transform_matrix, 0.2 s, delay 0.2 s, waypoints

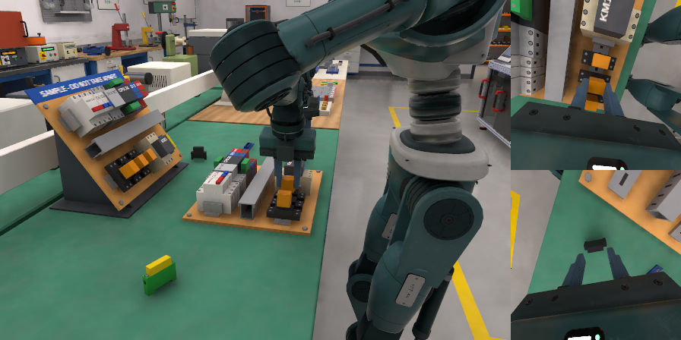R 291 -261 68, 0 0 -100, 73 68 0, 41. L 274 87 82, -1 -20 -98, -100 0 0, 27. Base. Camera 171 865 420, 21 -91 -37, -98 -22 0
right matrix: -0.680 0.733 -0.001 0.291 0.733 0.680 -0.003 -0.261 -0.002 -0.003 -1.000 0.068; gripper: 0.041
left matrix: -0.002 -1.000 -0.005 0.274 -0.980 0.003 -0.200 0.087 0.200 0.005 -0.980 0.082; gripper: 0.027
base: 0.000 0.000 0.000

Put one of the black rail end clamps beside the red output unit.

right matrix: -0.677 0.736 0.002 0.291 0.736 0.677 -0.005 -0.261 -0.005 -0.002 -1.000 0.068; gripper: 0.040
left matrix: -0.001 -1.000 -0.005 0.274 -0.980 0.002 -0.200 0.087 0.200 0.004 -0.980 0.083; gripper: 0.018
